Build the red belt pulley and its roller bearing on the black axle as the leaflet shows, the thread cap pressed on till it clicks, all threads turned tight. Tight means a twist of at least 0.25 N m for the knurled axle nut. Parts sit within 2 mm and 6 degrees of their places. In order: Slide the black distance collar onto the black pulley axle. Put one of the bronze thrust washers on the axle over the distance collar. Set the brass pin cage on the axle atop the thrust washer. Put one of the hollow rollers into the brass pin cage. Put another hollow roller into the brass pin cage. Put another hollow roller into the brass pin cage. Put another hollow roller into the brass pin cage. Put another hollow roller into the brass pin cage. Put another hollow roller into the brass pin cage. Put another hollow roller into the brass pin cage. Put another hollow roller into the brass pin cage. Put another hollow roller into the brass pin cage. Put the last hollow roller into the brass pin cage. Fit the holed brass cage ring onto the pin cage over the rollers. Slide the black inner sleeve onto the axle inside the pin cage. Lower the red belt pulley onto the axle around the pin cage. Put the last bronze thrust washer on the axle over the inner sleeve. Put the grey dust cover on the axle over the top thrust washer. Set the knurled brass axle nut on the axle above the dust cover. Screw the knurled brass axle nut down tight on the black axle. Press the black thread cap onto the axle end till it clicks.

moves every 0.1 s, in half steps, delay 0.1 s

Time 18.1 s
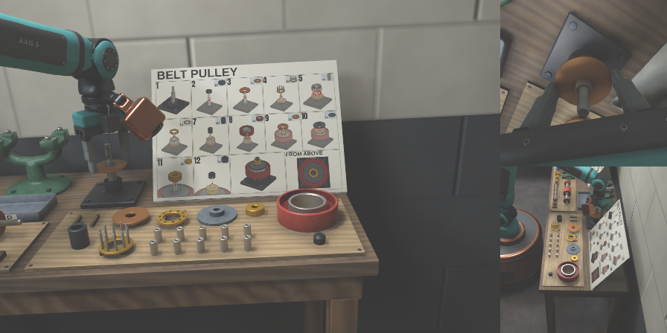C521 R422589484500600500570500571069

R501536497
R501524497
hold
hold
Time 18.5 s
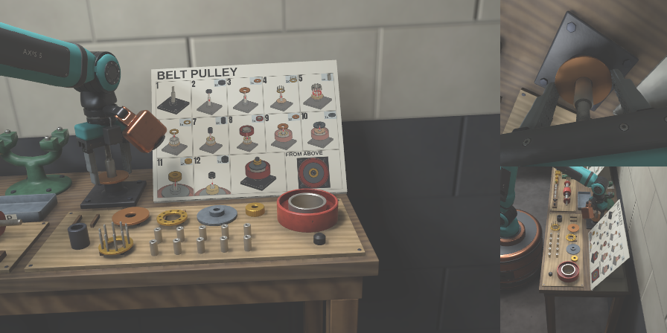C521 R422594484500600500570500571069

hold
hold
R499498498500500500513
hold
hold
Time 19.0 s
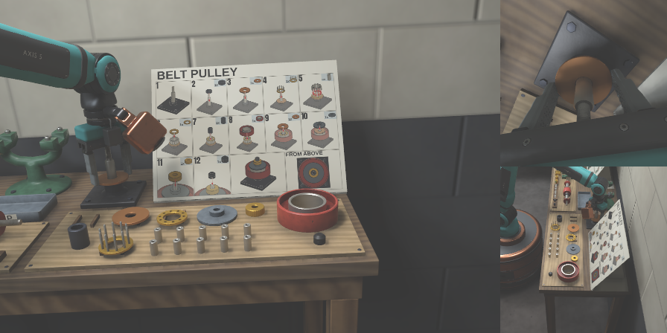C521 R422594484500600500570500571081

hold
R501484497
R501458497
R501430497
R501410497
